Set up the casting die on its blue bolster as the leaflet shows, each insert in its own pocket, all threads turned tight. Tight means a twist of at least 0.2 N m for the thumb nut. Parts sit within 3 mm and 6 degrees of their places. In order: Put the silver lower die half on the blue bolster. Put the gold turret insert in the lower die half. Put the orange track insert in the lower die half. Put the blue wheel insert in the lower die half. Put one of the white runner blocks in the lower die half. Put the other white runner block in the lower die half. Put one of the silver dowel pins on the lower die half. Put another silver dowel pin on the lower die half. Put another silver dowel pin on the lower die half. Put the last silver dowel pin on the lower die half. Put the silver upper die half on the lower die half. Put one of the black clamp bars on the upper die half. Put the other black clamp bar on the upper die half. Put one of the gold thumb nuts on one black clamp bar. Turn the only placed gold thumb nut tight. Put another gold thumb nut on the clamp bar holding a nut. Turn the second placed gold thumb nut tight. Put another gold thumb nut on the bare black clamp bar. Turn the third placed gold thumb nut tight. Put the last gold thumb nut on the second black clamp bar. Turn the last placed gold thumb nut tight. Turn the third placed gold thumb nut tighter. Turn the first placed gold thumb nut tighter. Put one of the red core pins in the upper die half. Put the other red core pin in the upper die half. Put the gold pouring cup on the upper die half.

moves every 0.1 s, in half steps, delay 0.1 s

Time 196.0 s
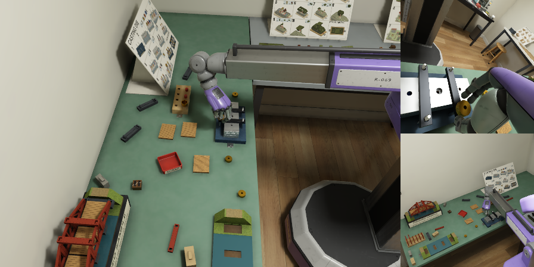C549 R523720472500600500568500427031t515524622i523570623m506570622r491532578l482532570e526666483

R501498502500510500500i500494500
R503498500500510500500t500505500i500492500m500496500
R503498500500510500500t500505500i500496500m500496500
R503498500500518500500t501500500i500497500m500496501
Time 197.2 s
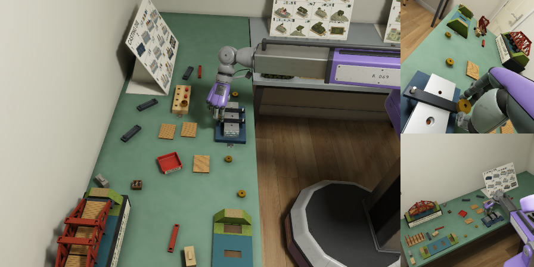C549 R523720472501600500457501410016t514532621i524564623m505563622r492530573l483531564e554665490

R504496499501622502500r500499496l501500497
R504496499501620502500
R504496499502616503500t505518493i498489497m500493497r500499496l500500498
R503496498502610503500t505517494r500499496
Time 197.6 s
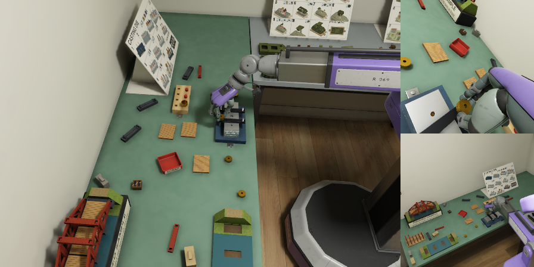C549 R523720472502600499408502460016t513532621i524564623m506563622r492529569l483530560e571665477

R502496499504606502500t504516495m500494498r500500496l500501498
R500496497503606500500t504517494m500493497r500500497
R500496497503610500500t504519493i498487497m500492497r500500497l501501499
R500498497503616500500
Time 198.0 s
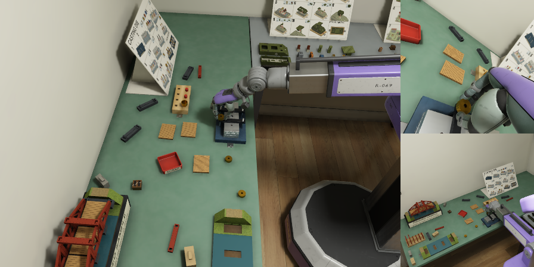C549 R524720472501600499409502541017t514532622i523564623m506563622r492529565l483531557e574664461

R500496500503620500500
R498496501504620499500t503517493
R497496500504622499500
R497496500503624498500t503516494i499488497m500494498
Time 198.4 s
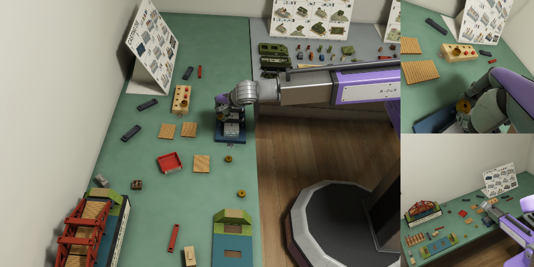C549 R524720472500600498464501593017t515532622i523564623m506563622r492528564l483531557e562665447

R498496501502622499500i499489497m500495498
R498496501500622497500
R500496503500622497500
R501496504500622497500t505518493m499493497
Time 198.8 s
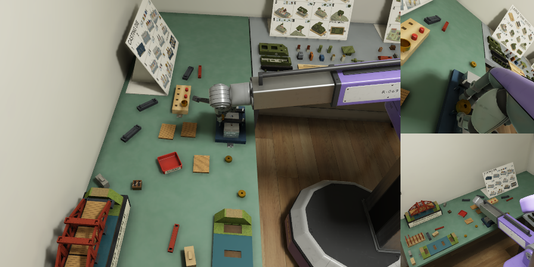C549 R523720472499600500545501590017t514531622i524564623m506563622r492528564l483531557e540665445

R504496505500602497500t505519493i498488497
R504496505499558498500t505520493m500492497
R504496505499522498500t505521492i498487497
hold
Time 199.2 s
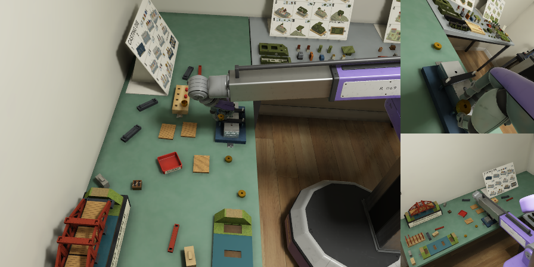C549 R523720472500600501588500547017t514531622i524563623m506563622r492528564l483531557e525666454

R502496503
Rt505516495i498491498m499495499
R502496503500496500500t502506498i499497499m500498499r500500499
R502496503500492500500t500500499i500501500m500501500r500500499
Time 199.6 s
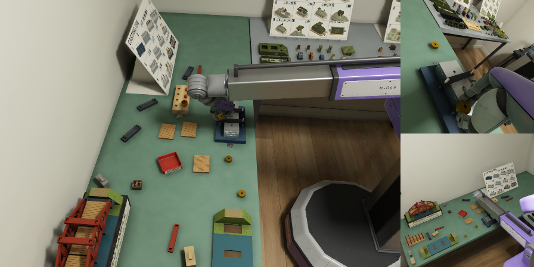C549 R523720472500600500590500543017t514530622i524562623m506562622r492528564l483531557e525666455

R502496503500490500500t500500499r499500500
R502498503500486500500t500500499i500501500m500501500r499500500
R501498502500452500500t501500500i500501500m500501500r500500499
R499498498500412500500t501499500i500503500m500503500r500500499
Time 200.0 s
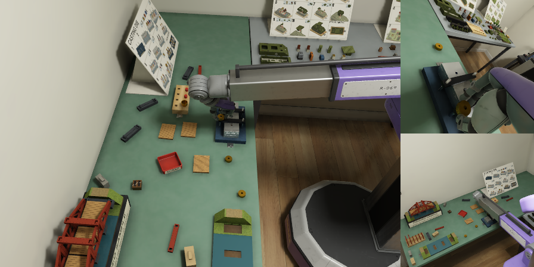C549 R523720472500600500587500549021t513528622i524564623m506564622r492528565l483531557e526666454

R500498497500386500500t501496500i500507500m500507500r500500503l500500502
R502498499501378502500m500508500l500499506
R502498499501378502500t501498500i500504500m500505500r499502509l499500507
R504496499500376503500m500501500r499501506l499501510
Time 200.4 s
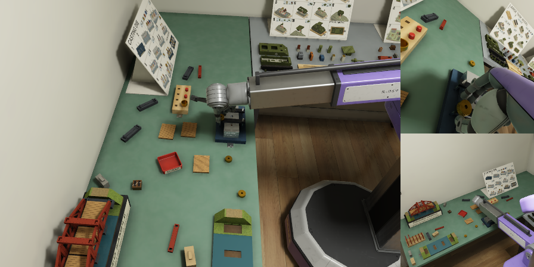C549 R523720472501600500528500596031t514524622i524570623m506571622r492528568l483530560e540666445

R504496499500378503500m500498500
R506496501500376503500r500501503l500501506
R504498502500378503500r500501503
R504498502500378503500r500501503l501501502
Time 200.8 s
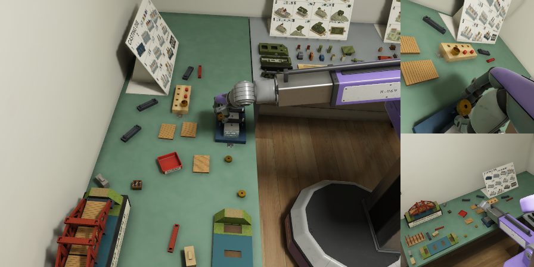C549 R523720472502600500449501586031t515525622i524571623m506570622r491530575l482531568e562665447

R504496502500382503500r500501502l501501502
R502494503498388504500
R501496504498392504500
R500496503498392504500
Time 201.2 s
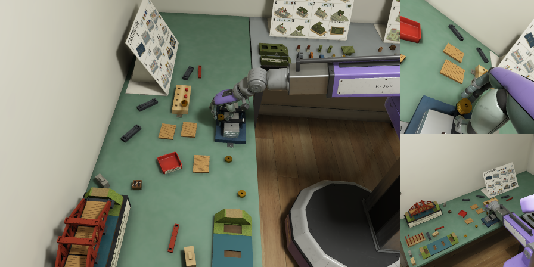C549 R524720472502600501403502525031t515525622i524571623m506570622r492531578l482532570e575664461

R500496503497390502500
R500496503496386501500
R500496503496380501500
R498496501496378501500
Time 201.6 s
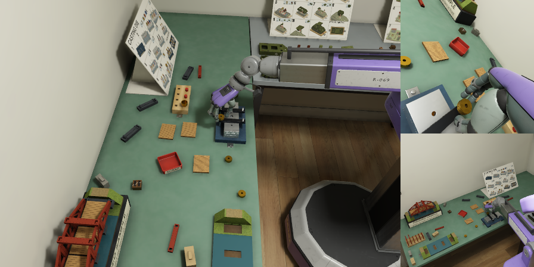C549 R524720472501600501412502453031t515525622i524571623m506570622r492531578l482532570e571665478

R498496501496376501500
R500498503497376500500
R500498503497378500500
R498496501499376498500
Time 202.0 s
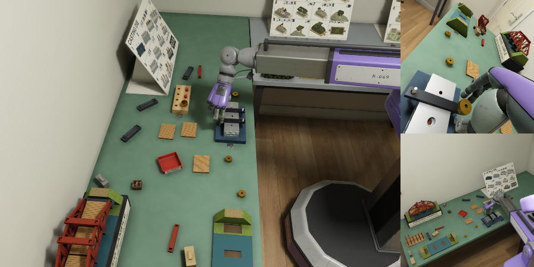C549 R524720473499600501476501403031t515525622i524571623m506570622r492531578l482532570e553665491

R499496498498378497500
R500496497499376496500
R502496496500394497500
R502496496500436497500
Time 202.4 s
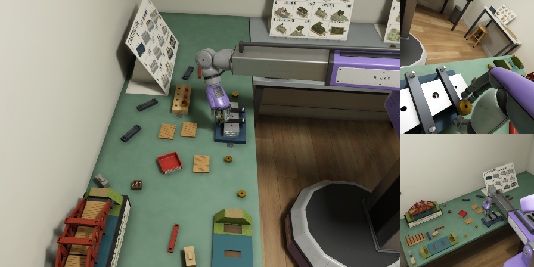C549 R523720472499600500554501416031t515525622i524571623m506570622r492531578l482532570e532666488

hold
hold
R501498502
Ri500499500
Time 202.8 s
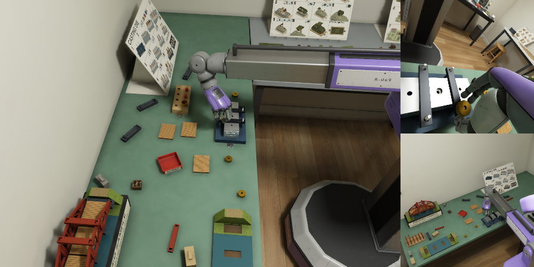C549 R523720472500600500568500427031t515525622i524571623m506570622r492531578l482532570e526666483

R501498502500502500500t500504500i500495500m500496500
R503498500498506501500
R503498500498510501500t500504500i500495500m500496500
R503498500500512500500t500504500i500495499m500496500
